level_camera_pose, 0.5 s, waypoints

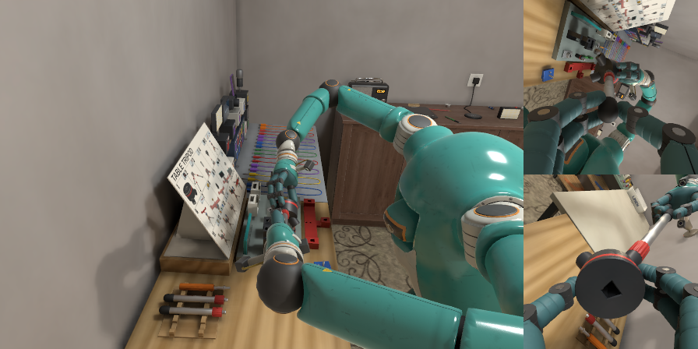R 64 492 741, -8 39 -92, -52 -80 -30, 56, tips 0 -39 145, 12 35 146, -12 35 146. L 49 421 557, 7 34 94, -30 -89 35, 9, tips 0 13 144, 12 -13 145, -12 -12 146. Base. Camera 747, 1 47 88, 100 -1 0
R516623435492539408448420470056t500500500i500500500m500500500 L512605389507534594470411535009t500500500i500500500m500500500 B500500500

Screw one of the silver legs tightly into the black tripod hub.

R516623435492539408448420470041t500538487i500469490m500468490 L513605389507534594506406534000t500469480i500525487m500526486
